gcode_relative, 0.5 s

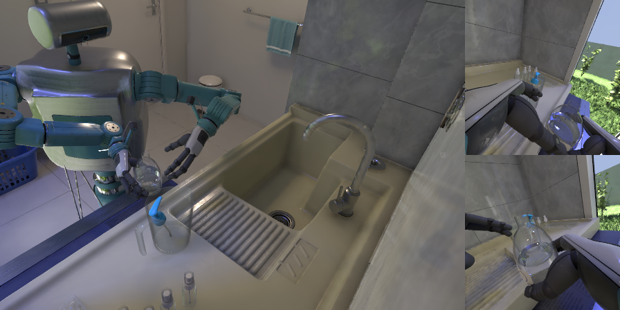R 415 255 60, 28 82 -50, 96 -28 6, 71, tips 15 7 124, 20 94 126, 4 92 126. L 414 316 148, 8 -80 -60, -100 -10 0, 96, tips 15 13 123, 21 -105 124, 4 -106 125. Camera 1112 383 687, -80 14 -59, 11 99 8

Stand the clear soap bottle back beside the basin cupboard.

T1 G91 G1 X0.0 Y0.0 Z0.0 A0.0 B0.0 C0.0 S56.3
T2 G91 G1 X0.6 Y-27.5 Z-23.1 A0.0 B0.0 C0.0 S95.5
